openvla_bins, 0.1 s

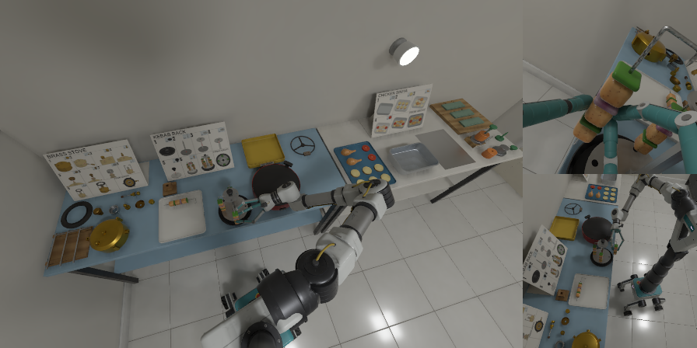R -123 208 1038, -88 43 18, -29 -80 52, 17, tips 0 -27 200, 4 6 197, -8 6 197. Base. Camera 1133, 0 -53 -85

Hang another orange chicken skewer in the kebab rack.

127 127 130 128 128 128 4 128 128 128 128 128 128 128 128 128 128 128 128
